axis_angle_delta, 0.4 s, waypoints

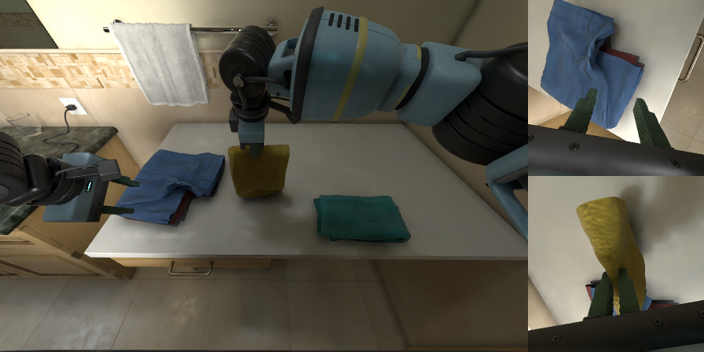R 568 24 989, 28 1 -96, -96 0 -28, 9. L 451 300 947, 48 -9 -88, -88 0 -48, 49. Base. Head 0 46. Camera 212 0 1259, 70 0 -72, 0 -100 0

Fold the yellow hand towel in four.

right position: -4.3 0.0 -2.0; rotation: -0.02 -1.00 0.10 1.2; gripper: 0.4
left position: 0.0 0.0 0.0
